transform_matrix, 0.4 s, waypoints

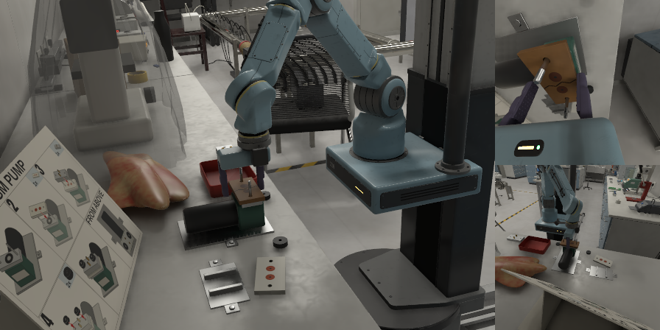R 510 316 89, -1 0 -100, -100 0 1, 65. Camera 754 1292 570, -21 -89 -40, -96 26 -8
matrix: -0.002 -1.000 -0.008 0.510 -1.000 0.002 0.000 0.316 0.000 0.008 -1.000 0.089; gripper: 0.065

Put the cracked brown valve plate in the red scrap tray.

matrix: -0.002 -1.000 -0.007 0.510 -1.000 0.002 0.001 0.316 -0.001 0.007 -1.000 0.090; gripper: 0.025
